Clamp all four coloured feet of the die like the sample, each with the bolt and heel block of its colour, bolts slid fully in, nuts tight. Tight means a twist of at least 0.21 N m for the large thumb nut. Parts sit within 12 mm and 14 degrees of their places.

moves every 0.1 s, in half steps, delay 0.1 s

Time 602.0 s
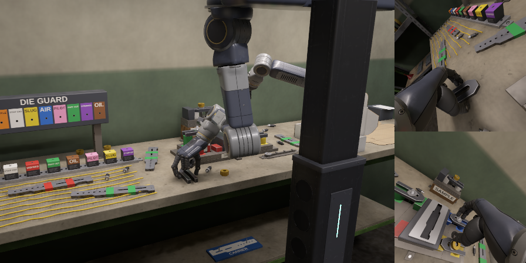C515 R551580629496599510462490592040t515519624i524574625m506575625r490540566l479540559e638556596 L494625556500600500592500539052t515487624i524420625m506420625r490460566l479461559e534574489

R607478502504490500500
R589482501504492502500
R567488501502494501500
R536494501
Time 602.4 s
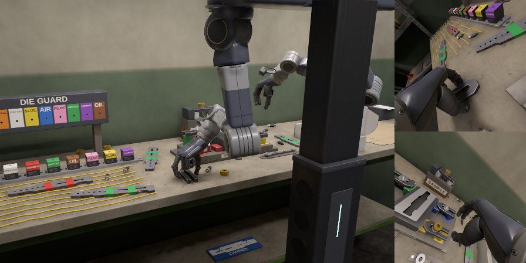C515 R571576630494599513455486588040t515519624i524574625m506575625r490540566l478539560e661552581 L494625556500600500592500539052t515487624i524420625m506420625r490460566l479461559e534574489

hold
hold
R499498497
hold
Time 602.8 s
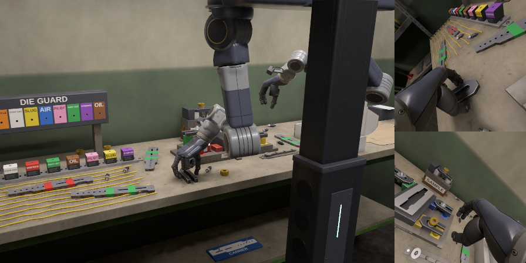C515 R577575630493599513454485587040t515519624i524574625m506575625r490540566l478539560e666550578 L494625556500600500592500539052t515487624i524420625m506420625r490460566l479461559e534574489

hold
hold
hold
R499498497 L499500497
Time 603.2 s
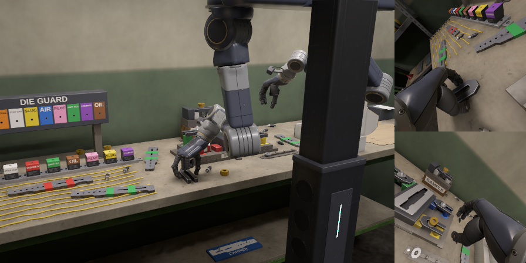C515 R577575630493599513454485587040t515519624i524574625m506575625r490540566l478539560e666550578 L494625556500600500592500539052t515487624i524420625m506420625r490460566l479461559e534574489

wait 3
L499500497500498500500t500495500i500505500m500505500
hold
Lt500495500i500505500m500505500
L501498498t500496500i500505500m500505500
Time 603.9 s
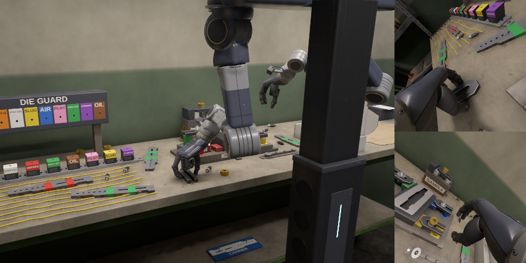C515 R577575630493599513454485587040t515519624i524574625m506575625r490540566l478539560e666550578 L494625556500600500592500540045t515484624i524424626m506424625r490460566l479461559e534574489

Lt499496500i500505500m500505500
Lt499496500i500501500m500501500
Lt499500500i500501500m500501500
Lt501490498i499506499m500506498r500500499l500500499
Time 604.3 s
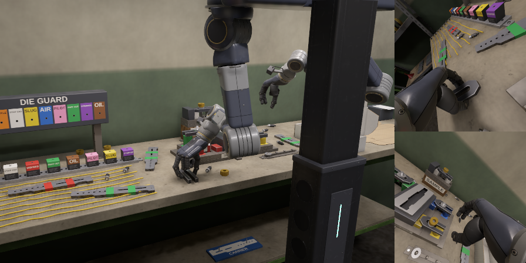C515 R577575630493599513454485587040t515519624i524575625m506575625r490540566l478539560e666550578 L494625556500600500592500540038t515480625i524427626m506427626r490460566l479461559e534574489

Lt502479495i499512497m499511496r500500497l500500497
Lt503472492i498515496m499515495
Lr500500497l501500497
L499496497t503472491i499515496m500514495r500500497
L499486497r500500497l501499498
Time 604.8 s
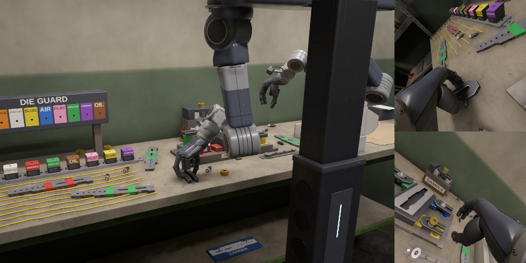C515 R577575630493599513454485587040t515519624i524574625m506575625r490540566l478539560e666550578 L494625556500600500592500540034t515478624i523429625m506429625r490460563l479461556e534574489

L501470498r500500497l500500498
L501444503500504500500
L504428509500512500500i498515496r500499497l500500498
L512436529500528500500
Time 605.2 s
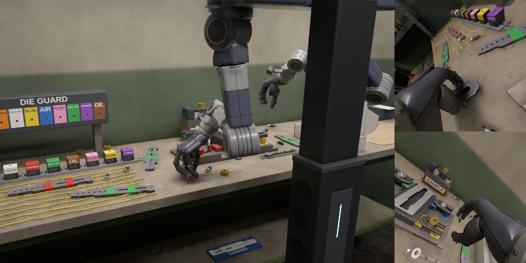C515 R577575630493599513454485587040t515519624i524574625m506575625r490540566l478539560e666550578 L494621556500600500592500539034t516478624i524429625m507429625r490460560l479460554e533574490

L520458549500546500500
L523470559500554500500r499499499l500499499
L526472559500556500500
L526470559502556501500
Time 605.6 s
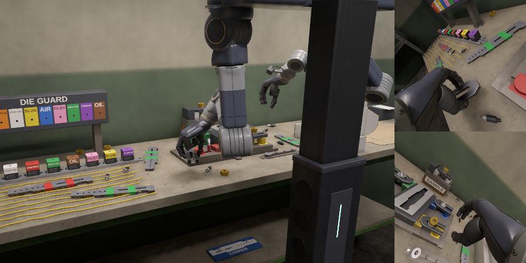C515 R577575630493599513454485587040t515519624i524574625m506575625r490540566l478539560e666550578 L497610564500600499599500515034t516478624i524429625m507429625r490459557l479460552e529575492

L524472558503554499500r500499499l500499499
L523470559503554499500
L523470559500556500500
L524470558500556500500
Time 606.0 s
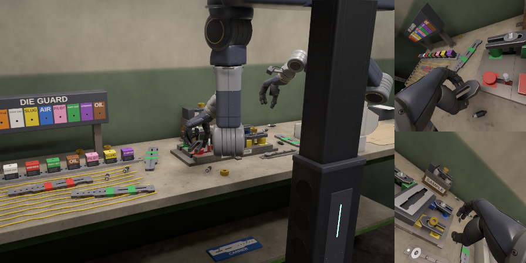C515 R577575630493599513454485587040t515519624i524574625m506575625r490540566l478539560e666550578 L503603579500600500595500469034t516478624i524429625m507429625r490458556l478458551e525575495

L524470558501554498500
L524470558503554499500
L524472558502556501500e458496537
L525478556500554500500
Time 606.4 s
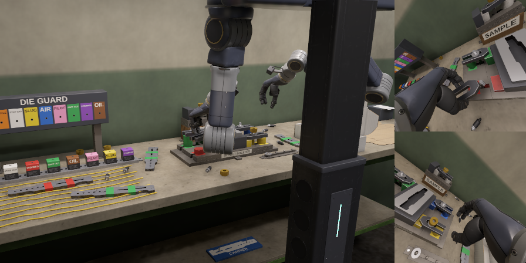C515 R577575630493599513454485587040t515519624i524574625m506575625r490540566l478539560e666550578 L508597593500600500574500433034t516478624i524429625m507429625r490458556l478458551e518575502

L519490550500548500500
L513514532501530498500
L504534509
L500528496
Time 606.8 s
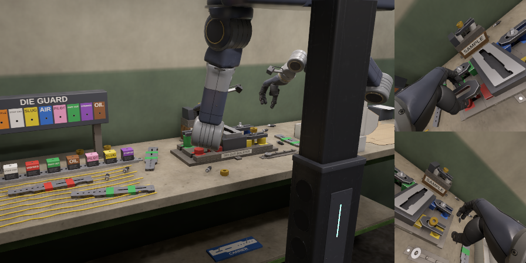C515 R577575630493599513454485587040t515519624i524574625m506575625r490540566l478539560e666550578 L512597604500600500547500412034t516478624i524429625m507429625r490458556l478458551e511574508

hold
L500498496
hold
L499500497
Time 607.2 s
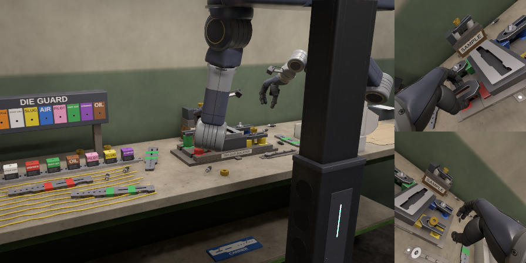C515 R577575630493599513454485587040t515519624i524574625m506575625r490540566l478539560e666550578 L512600603500600500547500412034t516478624i524429625m507429625r490458556l478458551e512575506

L498514499500502500500
L498532499
L499540497
L497540496
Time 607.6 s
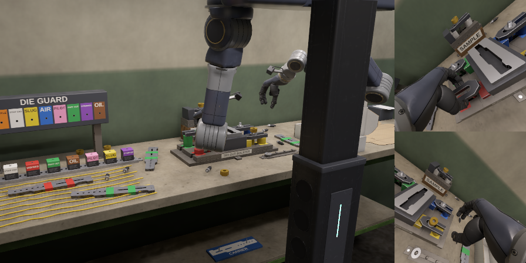C515 R577575630493599513454485587040t515519624i524574625m506575625r490540566l478539560e666550578 L512604604500600500547500412034t516478624i524429625m507429625r490458556l478458551e514575505

L499532497
L499520497
hold
L499500497
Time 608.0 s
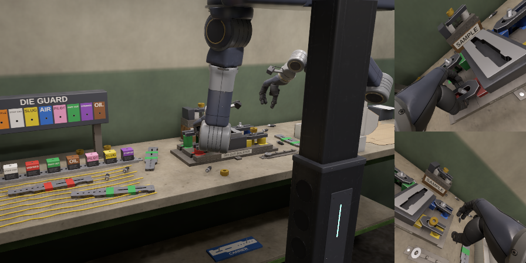C515 R577575630493599513454485587040t515519624i524574625m506575625r490540566l478539560e666550578 L512611603500600500547500412034t516478624i524429625m507429625r490458556l478458551e516575503

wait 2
L501502498t501485497i499508498m499507498
Lt500501500i500501500m500501500
Lt500501500i500498500m500499500
R498500495500498500500 Lt500502500i500497500m500497500
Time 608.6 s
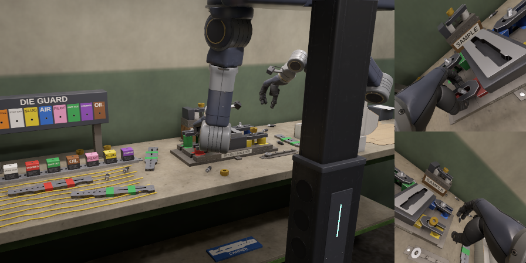C515 R577575630493599513454485587040t515519624i524574625m506575625r490540566l478539560e666550578 L512612604500600500547500412037t515480624i524429625m507429625r490458556l478458551e516575503

R484510478500494500500 Lt500502500i500496500m500496500
R470522458498486499500 L499494497t500507500i500493500m500492500r500501502l500501501
R456534437496480498500 L499470497t500506500m500494500r500503503l501503503
R448540426497476496500 L497442496t500504500r500501506l501502505
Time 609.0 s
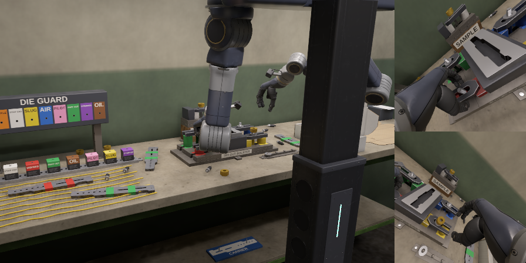C515 R574577625493599512449486585040t515519624i524574625m506575625r490540566l478539560e665551578 L512612604500600500547500412045t515483624i524424625m507423625r490458556l478458551e516575503

R444542421497474496500 L489422490502500501500t500501500r500500504
R444544421496474498500 L474416480504500502500r500501503l500500502
R444544421496474498500 L453426460505500503500r500500502l500500502
R444544421496474498500 L435440444507500504500r500500502
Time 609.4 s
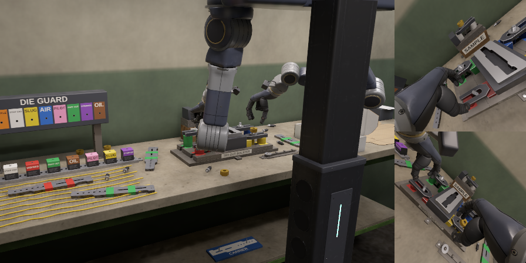C515 R561588607493599508432489573040t515519624i524574625m506575625r490540566l478539560e661554578 L508595601499600502547502412052t515487624i524420625m507420625r490460562l479461556e514575505

R444544421496474495500 L425446436509500505500r500500502l500500502
R444542421496476495500 L423446435509500505500r500500502l500500502
R444544421497476496500 L424448438509500505500r500500502
R443544423497474496500 L427450442509500505500l501500501
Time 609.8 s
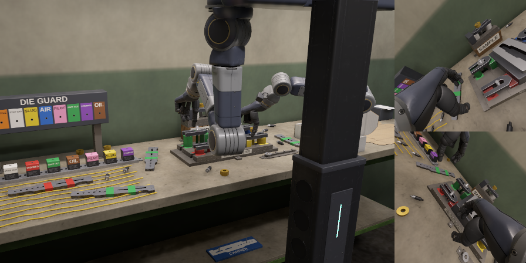C515 R549597590495600504420494559040t515519624i524575625m506575625r490540566l478539560e652560580 L492583588496600509547509412052t515487624i524420625m507420625r490460565l478461559e524575497

R445544424497474496500 L440458451507500504500
R445544424497474496500 L456470464504500505500
R446542422497474496500 L477484479
R448540426497476496500 L493494492
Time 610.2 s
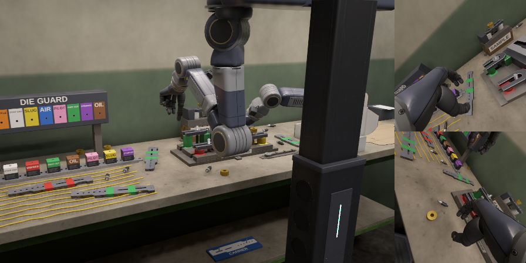C515 R537608574498600502409498542040t515519624i524575625m506575625r490540566l478539560e640566579 L480575579493599513546515413052t515487624i524420625m507420625r490460566l479461559e528575497

R457534439499480497500
R469524455498486499500
R485512477500492500500
hold
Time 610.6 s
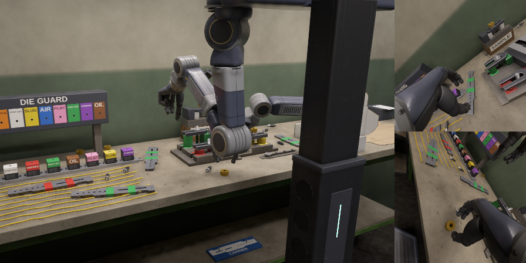C515 R529614562500600500405500530040t515519624i524575625m506575625r490540566l478539560e630571572 L480575578493599513546515413052t515487624i524420625m507420625r490460566l479461559e527575497

hold
hold
R501498498
hold
R501512498
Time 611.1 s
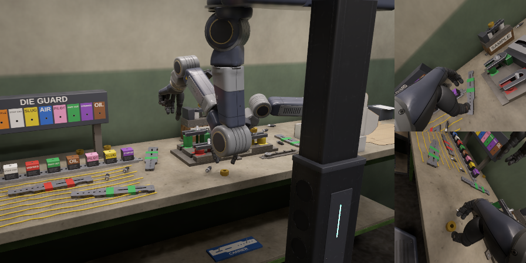C515 R528614562500600501404500529040t515519624i524574625m506575625r490540566l478539560e630571571 L480575578493599513546515413052t515487624i524420625m507420625r490460566l479461559e527575497

R503534499
R503548499
R501548498e502500496
R501534498e501502494
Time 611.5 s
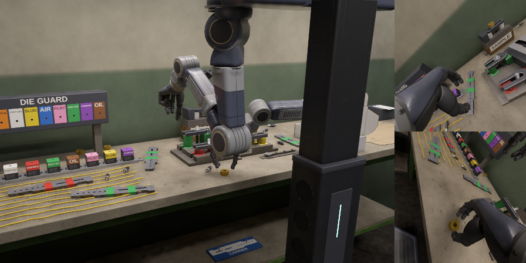C515 R528621562500600501404500529040t515519624i524575625m506575625r490540566l478539560e630571572 L480575578493599513546515413052t515487624i524420625m507420625r490460566l479461559e527575497

R501514498
hold
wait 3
R502500501
hold
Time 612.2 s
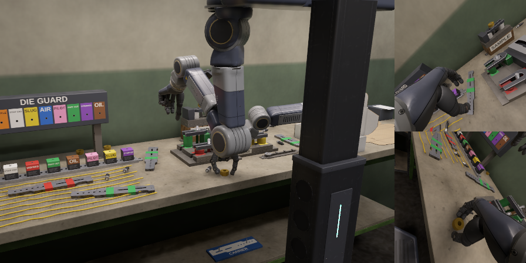C515 R528625562500600501404500529040t515519624i524574625m506575625r490540566l478539560e630571571 L480575578493599513546515413052t515487624i524420625m507420625r490460566l479461559e527575497

hold
R501500498
hold
Rt500504500i500495500m500496500
Rt500505500m500495500
Rt500505500i500495500m500495500
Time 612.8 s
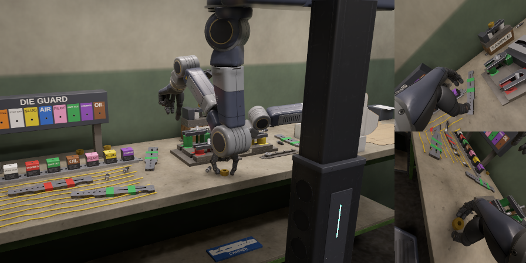C515 R528625562500600501404500529036t515521624i524572625m506573625r490540566l478539560e630571571 L480575578493599513546515413052t515487624i524420625m507420625r490460566l479461559e527575497

Rt500504500i500495500m500495500
R501500498500502500500t500504500i500495500m500495500
Rt500504500i500495500m500495500
Rt500501500i500499500m500499500
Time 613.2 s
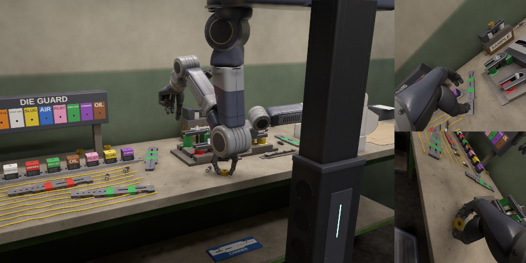C515 R528625562500600501405500530027t515525625i524567626m506567626r490540566l478539560e630571571 L480575578493599513546515413052t515487624i524420625m507420625r490460566l479461559e527575497

R503498499500498500500t500508498i499496499m500497499r500500499l501500499
Rt501517495i499492497m500494497r500500497l501500497
Rt502522493i498489497m500490496
R501498498r500500497l501500497
R501486498t502521494i498488497m499489496r500500497l501501497
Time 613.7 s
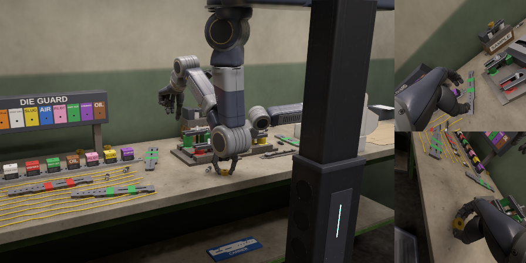C515 R528625562500600501404500529024t515527624i524566625m506566625r490540564l479539558e630571571 L480575578493599513546515413052t515487624i524420625m507420625r490460566l479461559e527575497

R501468498
R501440498r500500497l500500498
R501416498m500490496r500501497l500500498
R503402504e490508477
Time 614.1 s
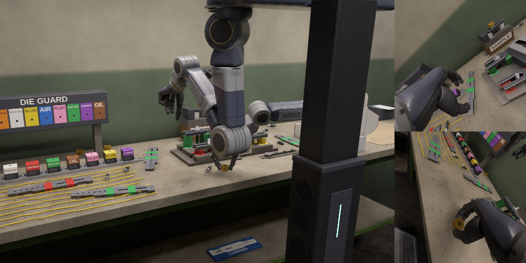C515 R528618562500600501404500529023t515527624i524565626m505565625r490540560l479540554e630571572 L480575578493599513546515413052t515487624i524420625m507420625r490460566l479461559e527575497

R506398514500502500500e485512463
R514416543r500501498l500501499e492508471
R521440572500500500500e501502489
R525466594e512496508
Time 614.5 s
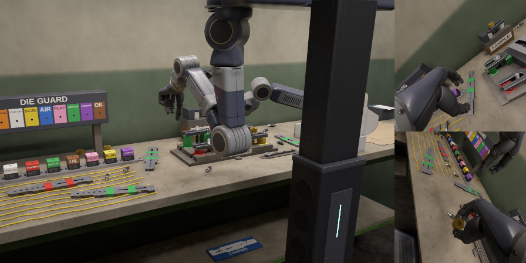C515 R529598566500600500405500530023t515527624i524565626m506566625r490541558l479540552e628573566 L480575578493599513546515413052t515487624i524420625m507420625r490460566l479461559e527575497

R530484603r499501499l500501499e518492523
R531492606
R529492605
R528492602
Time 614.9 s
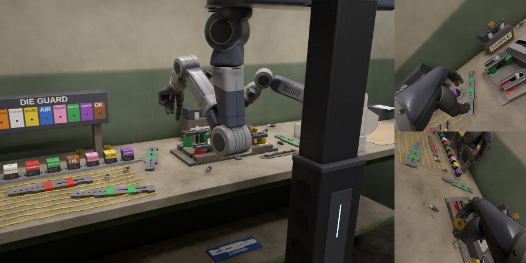C515 R535593588500600500404500530023t515527624i524565626m506566625r490542556l478541551e631571570 L480575578493599513546515413052t515487624i524420625m507420625r490460566l479461559e527575497

R528492602
R529492605
R529492605
R529490605
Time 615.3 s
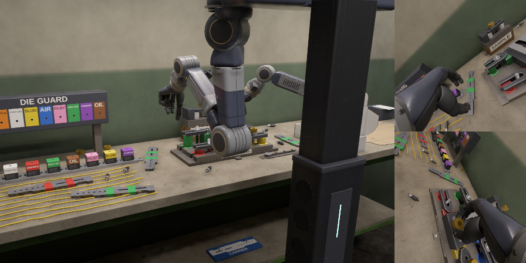C515 R541592611500600500404500529023t515527624i524565626m506566625r490542556l478542551e635567581 L480575578493599513546515413052t515487624i524420625m507420625r490460566l479461559e527575497

R530490603e514462555
R528492602e511460553
R528494602e504462549
R527498600
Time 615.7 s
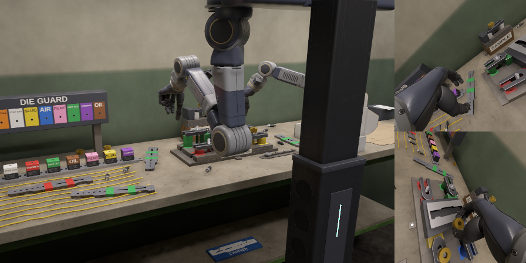C515 R547590635500600500404500529023t515527624i524565626m506566625r490542556l478542551e638559593 L480575578493599513546515413052t515487624i524420625m507420625r490460566l479461559e528575497

R525506590
R515524553
R507540517
R502530496
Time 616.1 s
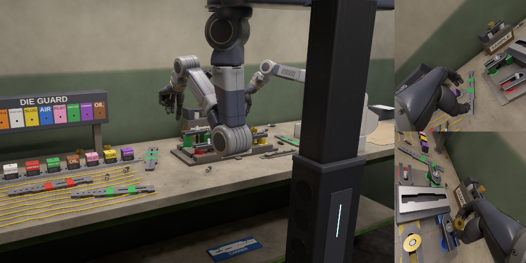C515 R551592653500600500404500529023t515527624i524565626m506566625r490542556l478542551e637553600 L480575579493599513546515413052t515487624i524420625m507420625r490460566l479461559e528575497

hold
hold
hold
R497502496
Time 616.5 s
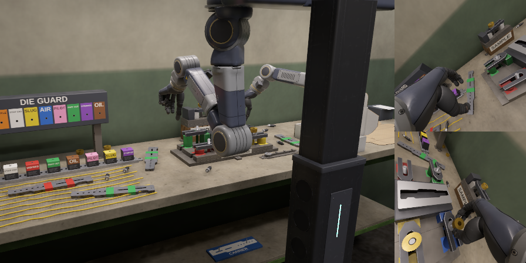C515 R552596653500600500404500529023t515527624i524565626m506566625r490542556l478542551e636555599 L480575578493599513546515413052t515487624i524420625m507420625r490460566l479461559e528575497

R496506495
R497506496
hold
R501502498
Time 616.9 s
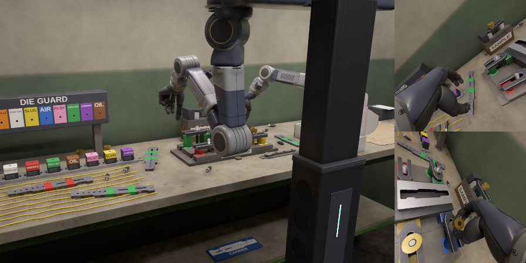C515 R551598653500600500404500529023t515527624i524565626m506566625r490542556l478542551e636555598 L480575578493599513546515413052t515487624i524420625m507420625r490460566l479461559e528575497

R501504498
R499504497
R499504497
hold
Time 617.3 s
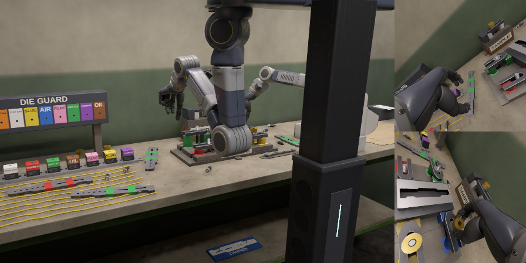C515 R551599653500600500404500529023t515527624i524565626m506566625r490542556l478542551e636555598 L480575578493599513546515413052t515487624i524420625m507420625r490460566l479461559e528575497

hold
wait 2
R501504498
R501512498500506500500
R500510496500538500500
